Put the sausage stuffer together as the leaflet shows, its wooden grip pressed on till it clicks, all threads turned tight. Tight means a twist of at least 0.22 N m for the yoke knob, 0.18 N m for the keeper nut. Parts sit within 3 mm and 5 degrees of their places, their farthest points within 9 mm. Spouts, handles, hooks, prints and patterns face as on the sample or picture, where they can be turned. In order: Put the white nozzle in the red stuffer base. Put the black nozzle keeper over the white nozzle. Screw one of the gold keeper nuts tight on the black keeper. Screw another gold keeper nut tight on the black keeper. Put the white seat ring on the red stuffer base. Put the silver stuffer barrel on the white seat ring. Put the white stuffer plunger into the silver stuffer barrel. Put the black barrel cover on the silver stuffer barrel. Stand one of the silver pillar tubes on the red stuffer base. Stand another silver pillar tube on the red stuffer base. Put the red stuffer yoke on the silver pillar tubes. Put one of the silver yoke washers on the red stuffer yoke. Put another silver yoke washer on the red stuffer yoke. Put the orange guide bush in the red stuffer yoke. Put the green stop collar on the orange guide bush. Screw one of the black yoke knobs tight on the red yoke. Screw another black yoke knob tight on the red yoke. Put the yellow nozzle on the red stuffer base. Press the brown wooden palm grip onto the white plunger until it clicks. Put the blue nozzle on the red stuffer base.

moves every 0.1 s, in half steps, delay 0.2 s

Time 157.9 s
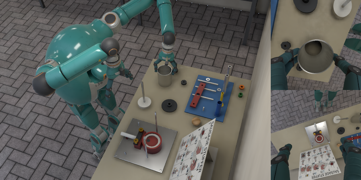C550 R461753466499600499560501580126t500425646i512574647m488574647e394718445 L514839565487599489401489513082t500551646i512451647m488451647e511754641

Lt500471496i500524498m500524498
R497500501 L500496500
R484500510 L499474497
R466500523 L497446492
R449500532 L495424475498498499500
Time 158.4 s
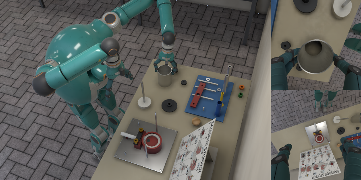C550 R461753466499600499560501580126t500425646i512574647m488574647e394718445 L514839566487599489401489513080t500549645i512452647m488452647e511754641

R440500536 L490410459500496500500
R447500531 L489406447500496500500e513476466
R464500522 L490406445500496500500e513470462
R483502511 L490408445499496502500
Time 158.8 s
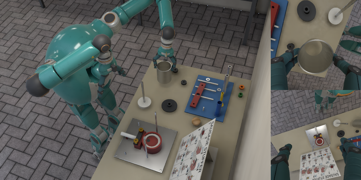C550 R451753472499600499560501580126t500425646i512574647m488574647e387717443 L513824561488599489401489512080t500549645i512452647m488452647e511750640

L490406445499496502500
L489408447500496500500
L488408446500496500500
L488410442500496500500e508466441
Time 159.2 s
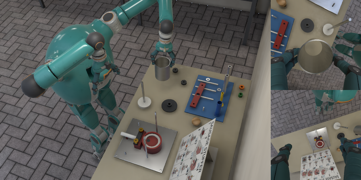C550 R446753475499600499560501580126t500425646i512574647m488574647e383717443 L510804549488599488401489508080t500549645i512452647m488452647e514745630

L488414437500496500500e505462435
L485426429500496500500
L485442417500496500500
L484460406500496500500
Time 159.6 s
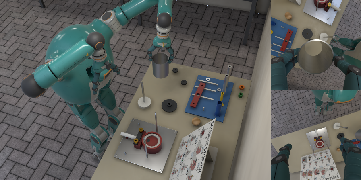C550 R446753475499600499560501580126t500425646i512574647m488574647e383717443 L508784536488599488401489505080t500549645i512452647m488452647e515737617

L481476399498494499500
L480488397e490486400
L481494398498496499500e482486400
L480498397498496499500e478494400
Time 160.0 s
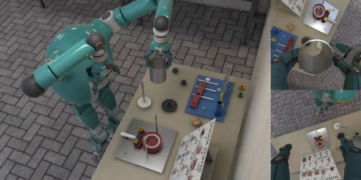C550 R447753475499600499560501580126t500425646i512574647m488574647e383717443 L504775516488599488401488502080t500549645i512452647m488452647e516733596

L480500397500496500500e472500399
L481496398498496499500e464500402
L481498398498494499500e456504400
L481496398e445506399
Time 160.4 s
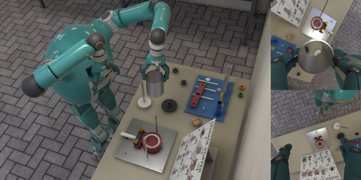C550 R447753475499600499560501580126t500425646i512574647m488574647e383717443 L499775493488599488401488499080t500549645i512452647m488452647e510732574

L481502398498496499500e434512398
L483514403498496499500
L484526410498494499500
L490556429499494497500
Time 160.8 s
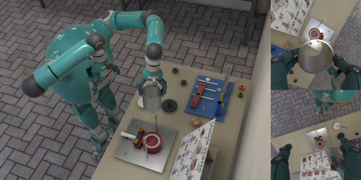C550 R447753475499600499560501580126t500425646i512574647m488574647e384717443 L494775471488599488401488495080t500549645i512452647m488452647e498734551

L494582452499494497500
L500596475498496499500
L504602493498496499500
L504604500498496499500
